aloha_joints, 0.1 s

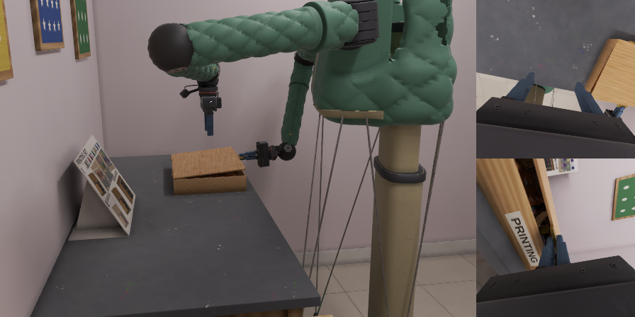R joints 40 77 -114 113 -86 -69 56, 459 -457 98, 97 24 -7, 7 2 100, 6. L joints 84 34 -102 128 -104 81 -71, 536 17 313, 0 0 -100, 24 -97 0, 79. Torso joints 896. Base. Camera 280 1697 635, 9 -97 -24, -100 -9 -1
[1.467, 0.594, -1.775, 2.227, -1.809, 1.410, -1.234, 0.72, 0.693, 1.341, -1.996, 1.979, -1.497, -1.206, 0.971, 0.05, 0.896, 0.000, 0.000, 0.000]

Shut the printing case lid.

[1.467, 0.593, -1.775, 2.226, -1.809, 1.410, -1.234, 0.72, 0.691, 1.336, -1.994, 1.972, -1.495, -1.215, 0.971, 0.06, 0.896, 0.000, 0.000, 0.000]
